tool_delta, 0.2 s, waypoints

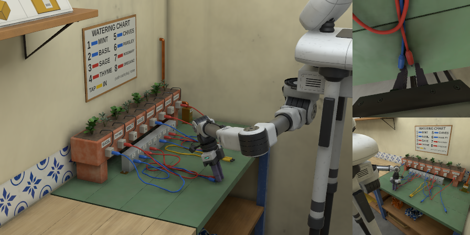R 179 912 1926, 32 94 -13, 37 0 93, 21. Base. Camera 928, 0 33 95, 100 -1 0

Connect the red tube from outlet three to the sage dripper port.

R501504500500500499500 B500500500
